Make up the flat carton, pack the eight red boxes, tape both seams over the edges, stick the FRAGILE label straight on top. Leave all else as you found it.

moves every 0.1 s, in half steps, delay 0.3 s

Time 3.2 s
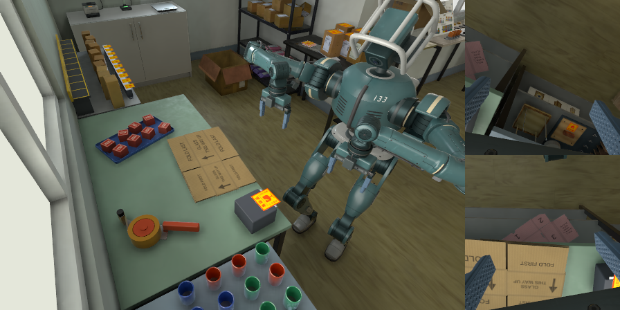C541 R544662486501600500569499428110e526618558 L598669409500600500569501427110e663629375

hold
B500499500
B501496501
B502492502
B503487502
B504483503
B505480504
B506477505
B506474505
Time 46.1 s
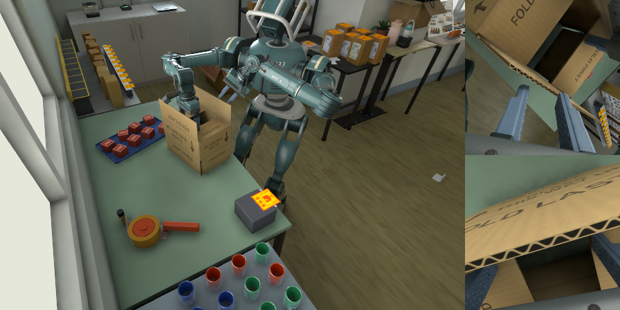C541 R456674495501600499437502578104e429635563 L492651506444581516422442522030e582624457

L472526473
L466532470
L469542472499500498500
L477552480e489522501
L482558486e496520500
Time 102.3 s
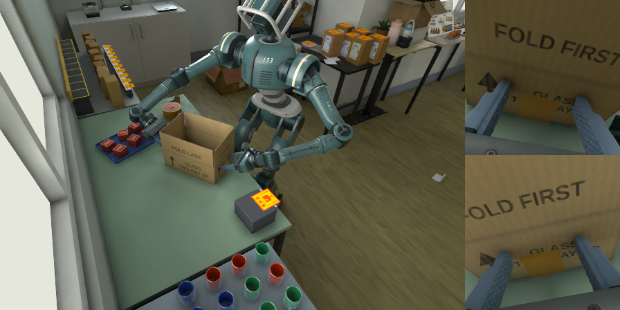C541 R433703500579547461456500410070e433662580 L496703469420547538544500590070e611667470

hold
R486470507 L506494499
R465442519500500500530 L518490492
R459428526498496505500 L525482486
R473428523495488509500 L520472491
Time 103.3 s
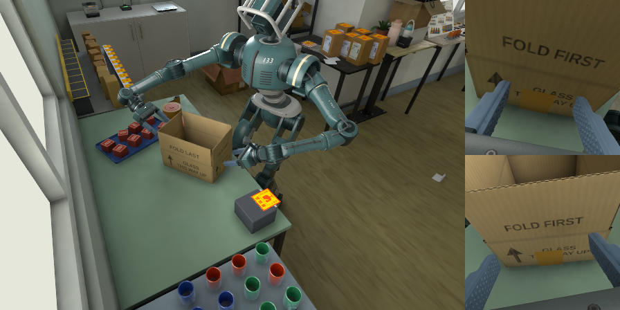C541 R423683508577555469469490405100e428649583 L500695468422550538544500590070e614661469

R496460533488474521500 L506462495
R496460535490474520500 L503462496
R497462537489472519500 L501462497
R498464538487472519500 L499462498
R501466539487474519500 L499462498
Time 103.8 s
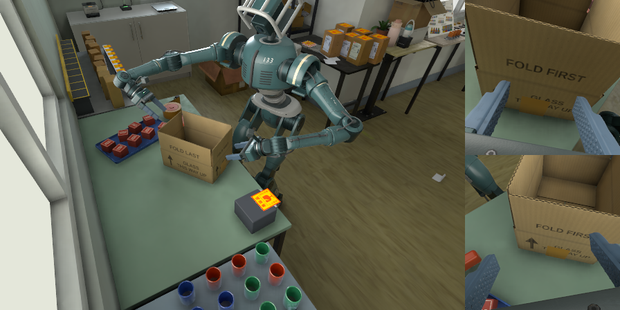C541 R422671517572567480497475403100e425641589 L502685466422550538543500590070e616657468

R501468539489474519500 L498462501
R501470539489474519500 L496462500
R502472541487474519500 L495462498
R502474543487474519500 L494462501
R502476543487474519500 L492462502
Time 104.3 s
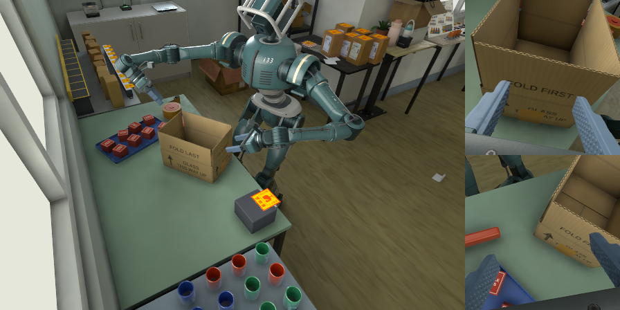C541 R422663527563576488524466409100e423637596 L502676466422550538543500590070e616655468

R503478539489476519500 L492466502
R502486523494484511500 L496478500
hold
hold
hold
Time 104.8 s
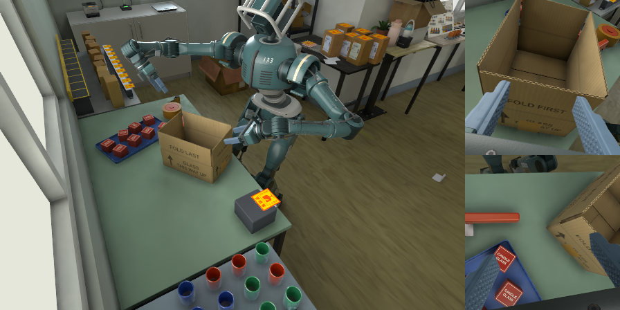C541 R422656538551586492550462422100e421634607 L500666466422550538544500590070e613652466

hold
B499498506
B498495517
B496491529
B494488540
B493485549
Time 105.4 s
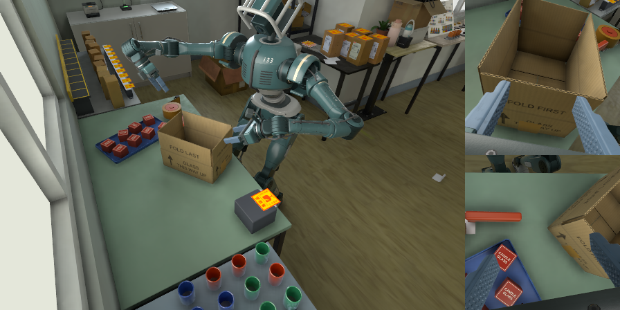C541 R423656537551586493552463424100e420633606 L501665466421550537542500591070e615652468

B492482558
B491480565
B490478571
B490477574
B490476576
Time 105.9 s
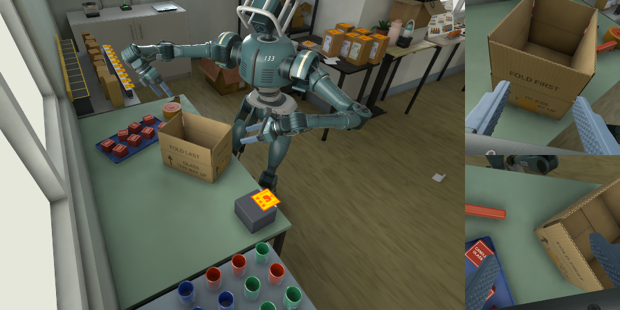C541 R428656525552586501564463433100e416633593 L517665467417550524528500596070e628652485

B490476576
B490477574
B491479570
B492480565
B492482558
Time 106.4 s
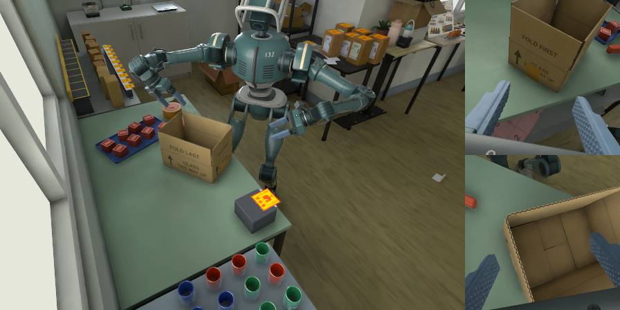C541 R443656505549586516580463453100e412633567 L545665474413550499499500600070e646652524

B493485549
B494488539
B496492528
B498495517
hold
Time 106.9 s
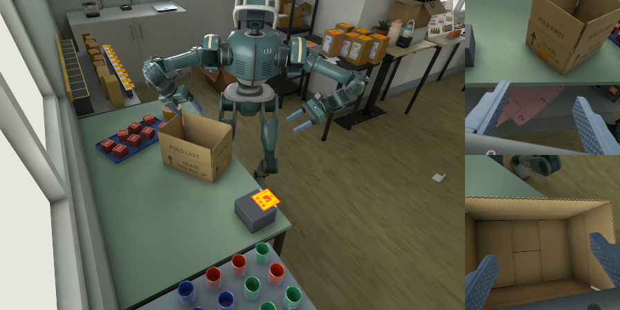C541 R459656492544586527589463474100e414633545 L565665486416550479476500597070e652652558

hold
hold
hold
R491496513490488502500e488490512 L500488500
R481494525482478504500e475484527 L499478498
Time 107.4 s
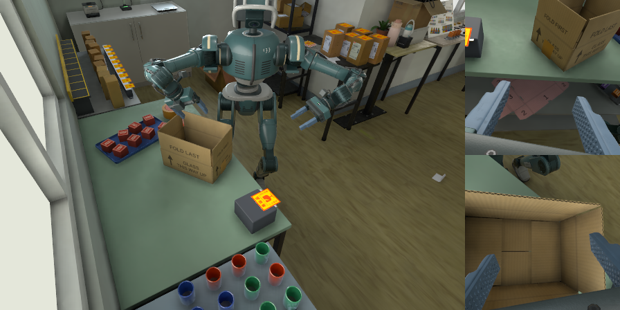C541 R463656489542586529590463479100e415633540 L569665490417550474470500596070e652652566

R475492532478474506500e470484534 L498472501
R476492529478474506500e470492536 L499472498500498500500
R478494528478474506500 L499474498
R478494528478474506500 L499476498
R476492529478474506500 L499474498
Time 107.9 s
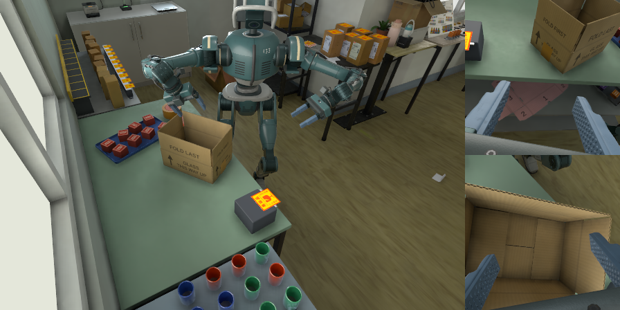C541 R460655494537590525593463495100e411631545 L569662489417550474471500596070e652651565

R477492531480474505500 L497474499500498500500
R479492530480474505500 L497474499
R480492527478474506500 L499474498
R480492527478474506500 L499476498
R478492528480474505500 L500474500500498500500
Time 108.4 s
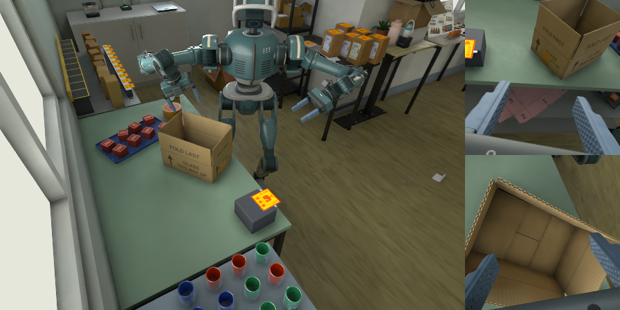C541 R453653503527596512591471528100e403631556 L569654489418550473469500595070e652648564

R478490528479474503500 L500472500
R480492527478474506500 L499474498
R480492527478474506500 L497474499
R480492527480474505500 L497474499
R478490528480474505500 L499474498500498500500
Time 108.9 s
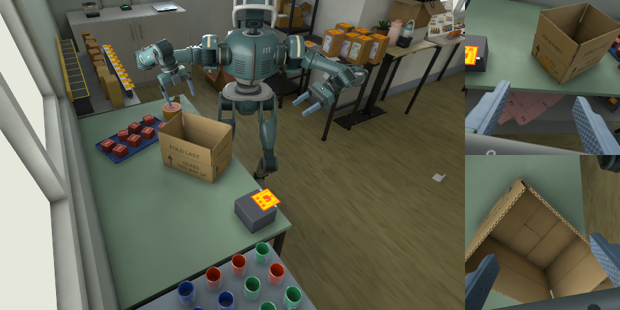C541 R447651510522598499583482553100e398631565 L569647489418550472468500595070e651647562

R480490527480476505500 L499476498
R490494516488486503500
L500496500
hold
hold
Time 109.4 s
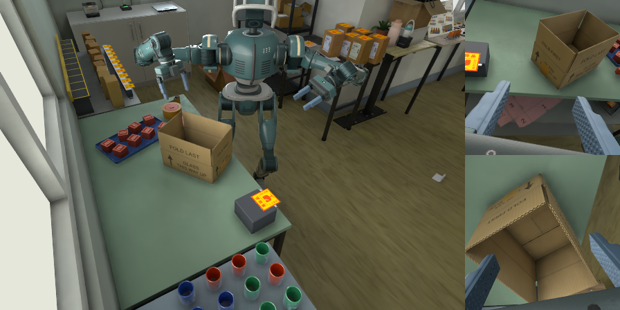C541 R441648518519597483567500574100e393632580 L568640488418550471467500594070e650644560

R454510506499488503500
R410518511496474506500
R392520515495470509500
R395520516496470511500
R397522515499470512500
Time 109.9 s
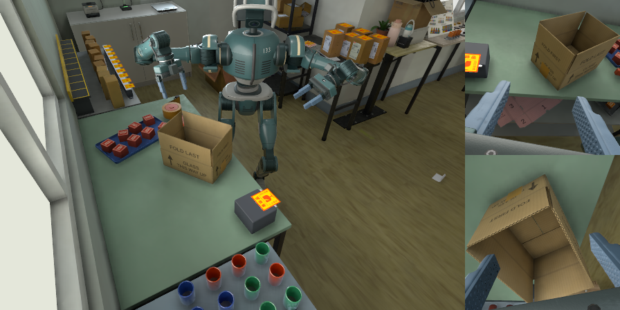C541 R438649518519597483564501577100e393632583 L569640488418550472467500594070e650644560

R395522516499470512500
R395520516499470512500e498506525
R398520517501470513500e499508516
R395520516503468512500
R397520515503468512500
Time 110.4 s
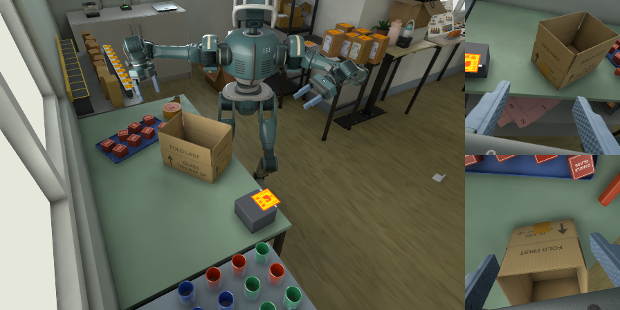C541 R409655522515598485539508592100e391633597 L568640488418550472467500594070e650644560

R396522513503468512500
R397522511506470513500
R395522507508470512500
R395520503508468512500
R393520497508468512500
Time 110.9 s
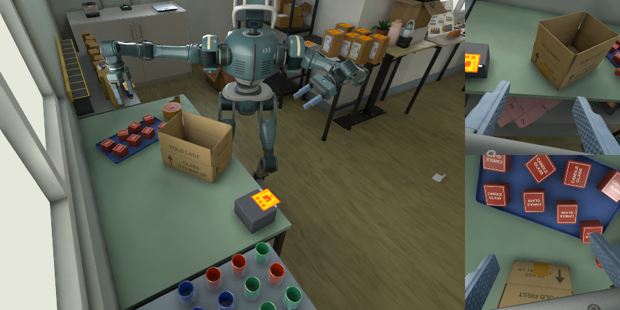C541 R377661526509599492507508599100e391634597 L568640488418550472467500594070e650645560

R403520495507470510500
R442512494505480506500
R482502495
R498498496
hold
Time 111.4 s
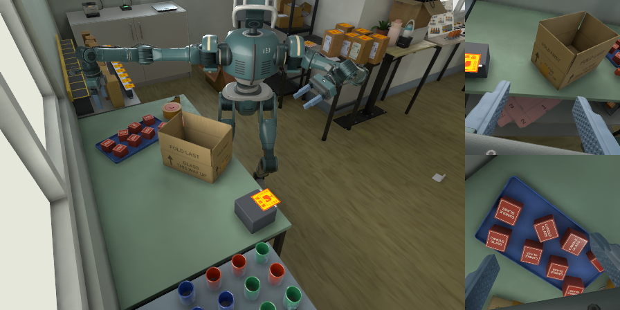C541 R350667526502600500479501598100e393634582 L568640488418550472467500594070e650645560

hold
hold
R533526509498510496466
R567550520498518492500
R583554527499520487500
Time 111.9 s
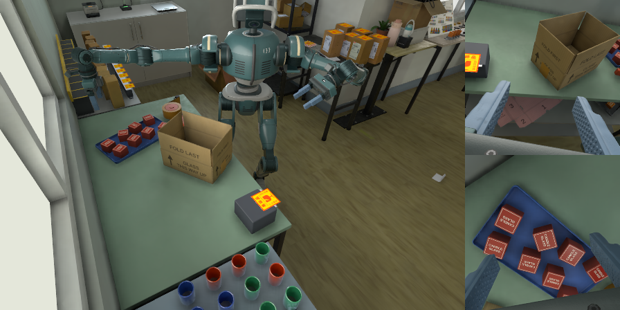C541 R349667526501600500477500597100e393634582 L568640488418550472467500594070e650645560

R592548526499520485500e500494575
R596542526500518487500e502496565
R596538526499518487500e506498564
R596534526499518487500
R597530528499518489500
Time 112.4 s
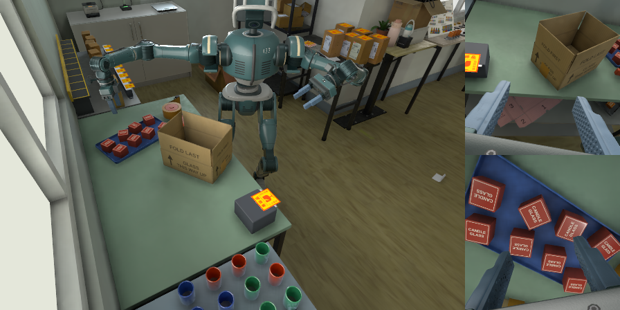C541 R371680532510600499494501600066e392633602 L568640488418550472467500594070e650645560

R599528527499518489500
R598526525499518489500
R596530526499518489500
R592536526499520489500
R567552520500520491500
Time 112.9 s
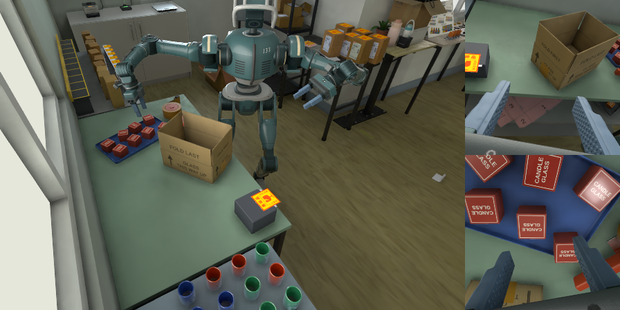C541 R397688540518598496512502599066e394631617 L568640488418550472467500594070e650645560

R539566513501516493500e502504510
R516548506500510496500
hold
hold
hold
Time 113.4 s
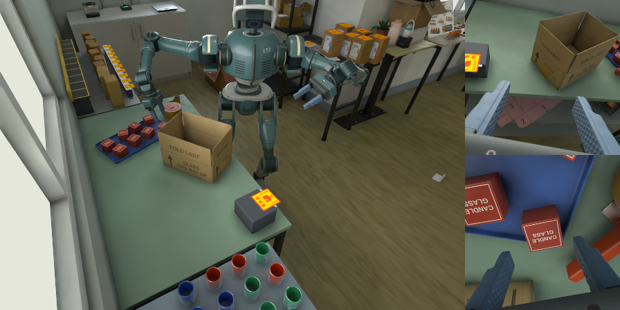C541 R412701545524597493527500596066e396631622 L568640488418550472467500594070e650645560

R500500500
hold
R505514497
R515536495501500497500
R518554496
R510558498
R502544499
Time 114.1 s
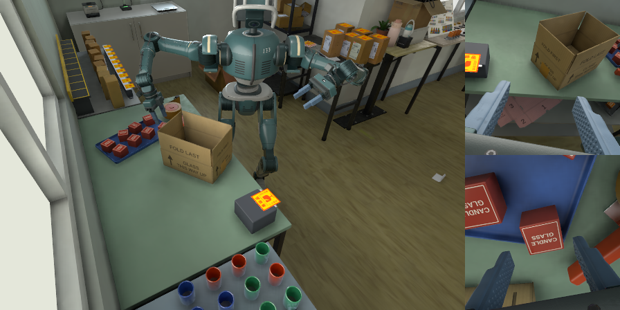C541 R412702545524597493527500596066e396631621 L568640488418550472467500594070e650645560

R500520500
hold
hold
R500500500500500500497
hold
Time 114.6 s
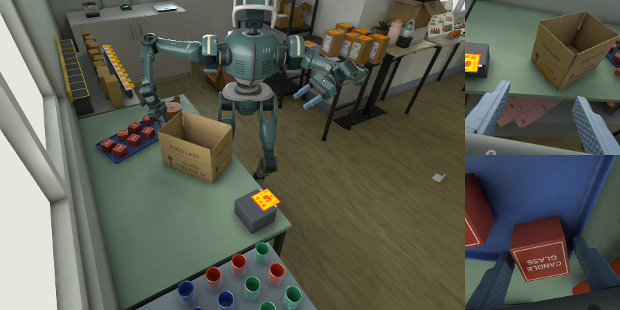C541 R415714544526596493528500596066e394631616 L568640488418550472467500594070e650645560

R500500500500500500497
hold
R500500500500500500497
hold
R500500500500500500497
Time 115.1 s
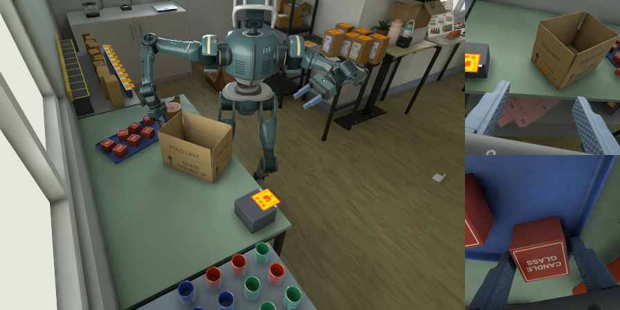C541 R415714544526596493528500596060e394631616 L568640488418550472467500594070e650645560

hold
R500500500500500500497
hold
R500500500500500500497
hold
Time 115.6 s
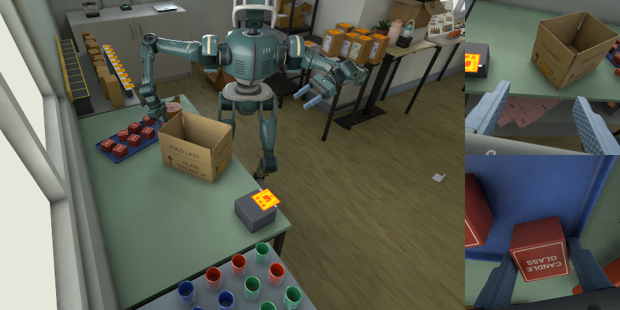C541 R415714544526596493528500596051e394631616 L568640488418550472467500594070e650645560

R500500500500500500497
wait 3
R502454499
R503408496500502500500
R513394490e506506517
R522398481504504498500
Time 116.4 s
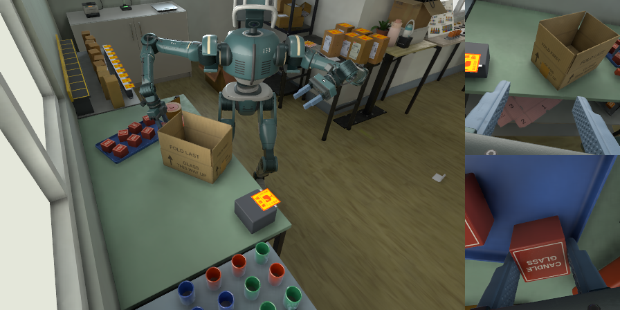C541 R415713544526596493528499596048e394631616 L568640488418550472467500594070e650645560

R528402474505506497500
R533404471504506498500
R537404470504506498500
R538408469505506496500
R544424462505506496500
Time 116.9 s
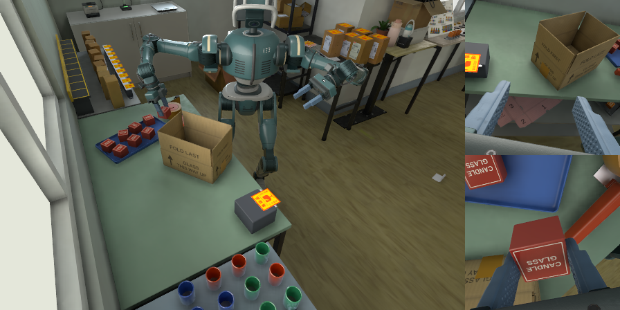C541 R421682539526597494532497595048e394632616 L568640488418550472467500594070e650644560

R552440456504504498500
R561460447504504498500
R571476440504504498500
R577490433503504496500
R579496432501504497500
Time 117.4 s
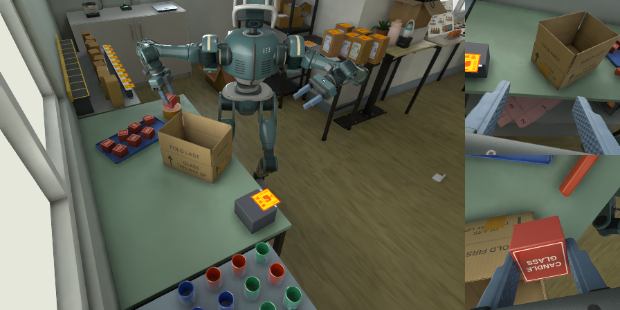C541 R432664530527596497536493593048e391633601 L568640488418550472467500594070e650644560

R582500431502504499500
R582500431502504499500
R580500431504504498500e541496404 Le500502500
R580500431504504498500
R580498430501504497500
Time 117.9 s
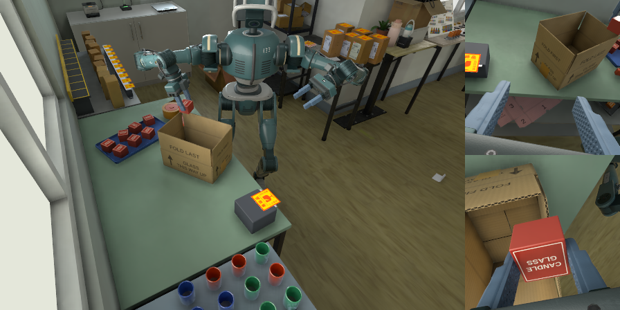C541 R456662510528596499539490591048e397635566 L568640488418550471467500594070e650644560

R580500430501504497500
R577504433502504499500
R569514441502504499500
R549542459
R529572477499502498500
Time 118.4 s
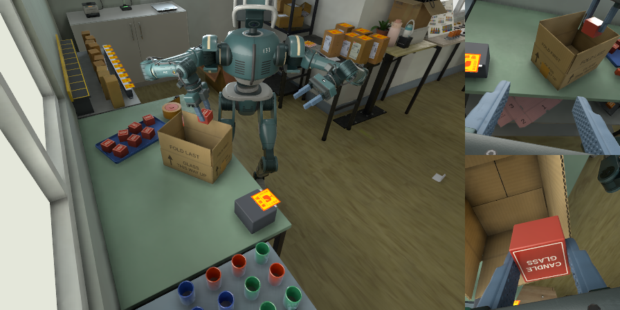C541 R476662493529596501542487590048e410634546 L568640488418550471467500594070e650645560

R513594490e497532504
R505604497
R504606500
R504606500
R504602500
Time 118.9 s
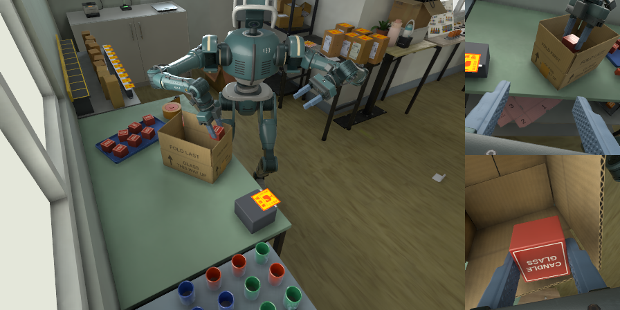C541 R487679485530595501544486589048e419639537 L568640488418550472467500594070e650645560

R502596499
R502578499
R502558499
R500530500
hold
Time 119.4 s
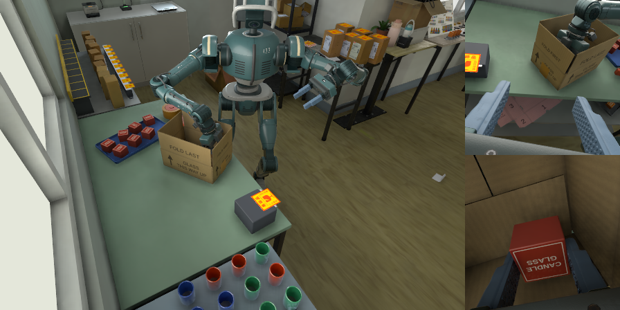C541 R488709485530595501544485589048e420653538 L568640488418550472467500594070e650645560

hold
R500502500
R500504500
hold
hold
R500500500
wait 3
R500500500500500500507
hold
hold
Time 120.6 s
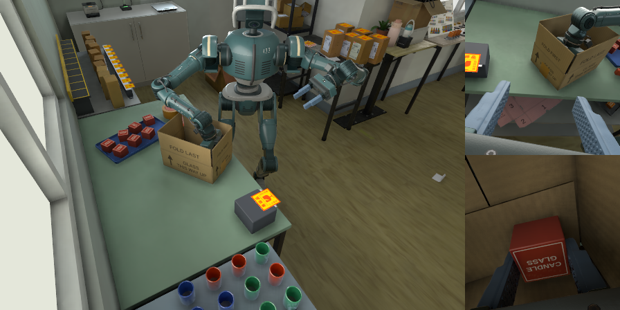C541 R488713485530595500544486589048e420655538 L568640488418550472467500594070e650645560

hold
R500484500
R498444501
R496408502
R494396501
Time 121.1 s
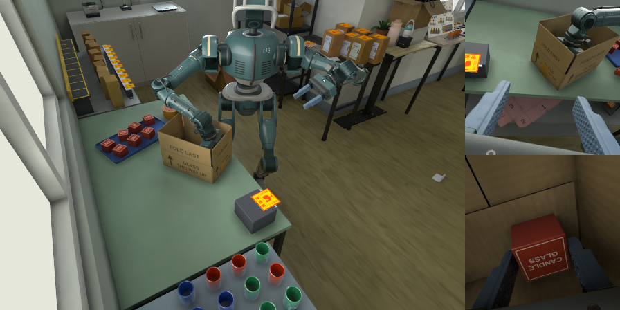C541 R488711485530595500544486589055e420654538 L568640488418550472467500594070e650645560

R494394501
R496392500e497452495
R496394502
R494396501 L500500500
R481410502500504500511
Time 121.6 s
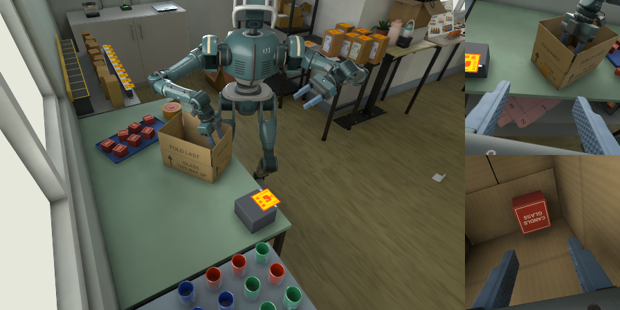C541 R486684485530595500544486589055e418644537 L568640488418550472467500594070e650645560

R457436507501512502500
R432468514501518502500
R408490516499524503500
R397504520499530503500e445500566
R395510521501530502500e446500574
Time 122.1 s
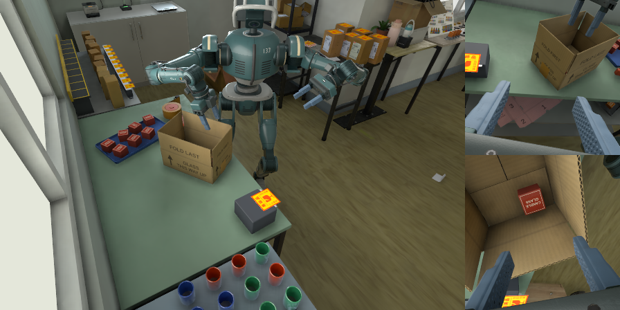C541 R477663486529596498551487585066e415635540 L568640488418550472467500594070e650645560

R395510521501530502500e453498570
R394506519499530503500
R394506519500530504500
R395508521500528504500
R395508521499528503500
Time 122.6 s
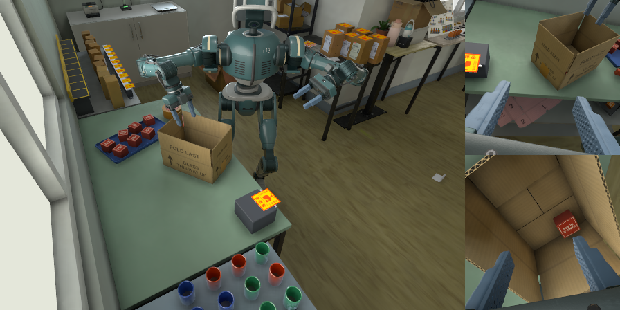C541 R448665491525596489573488567066e400636559 L568640488418550472467500594070e650645560

R393508521499530503500
R395512521500530504500
R398516519500530504500
R403524519499532503500
R411530517499534503500
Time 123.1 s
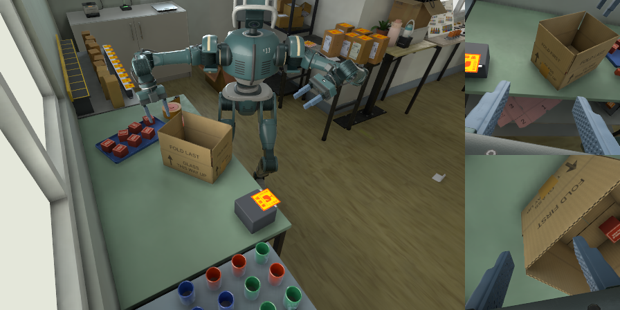C541 R419667497518597483589491544066e394636576 L568640488418550472467500594070e650645560

R413538517500536504500
R419544516500536504500
R421550515500536504500
R421550515500536504500
R421550515498536505500
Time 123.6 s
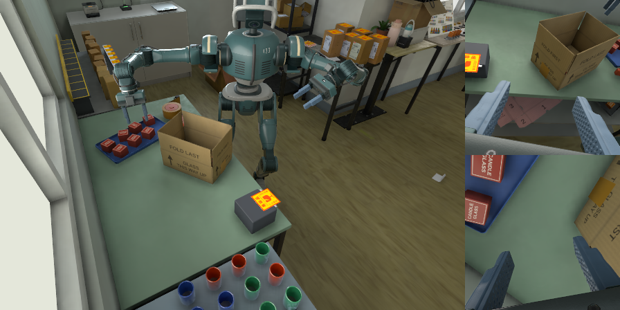C541 R397675501510597478598494516066e392636585 L568640488418550472467500594070e650645560

R424548516497536504500
R422548517499536503500
R422550517500536504500
R422550517498536505500
R424548518498536505500
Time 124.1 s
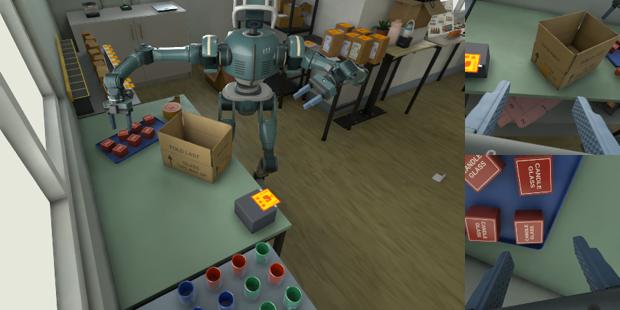C541 R373690505498597476598497478066e391636591 L568640488418550472467500594070e650645560

R434540515499530503500
R466520507501516502500
R492504502
hold
R500500500
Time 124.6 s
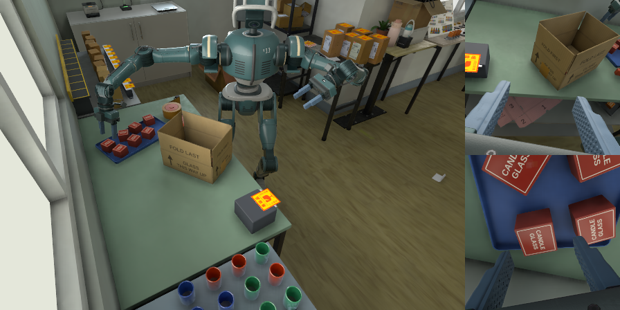C541 R355701508488597477588499452066e392637589 L568640488418550472467500594070e650645560

R497510495
R489534485
R485552483
R492558488
R498548496
